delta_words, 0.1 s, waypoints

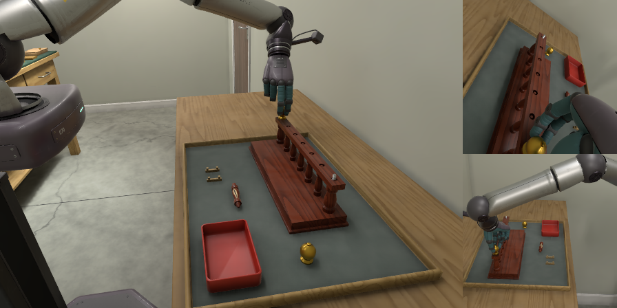R 134 274 752, 0 100 0, -9 0 -100, 17, tips 14 32 123, 23 64 124, 5 65 124, -10 43 56, -22 42 51. Base. Camera 1265, -1 48 88, 100 2 0

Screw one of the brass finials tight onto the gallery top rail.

R left 2 down 2 away 1 ccw 1 close 15t501509498i500496499m500496499r500500500l501500500 B500500500
